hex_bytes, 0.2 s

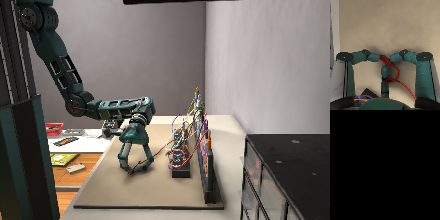R -125 421 750, -13 89 -44, 25 45 85, 27, tips 0 -21 136, 18 11 136, -19 11 136. Base. Camera 436, -1 27 96, 100 3 0

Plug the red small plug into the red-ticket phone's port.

803802806800800800D388008277F87DD7EF7F88287F67FE800800800
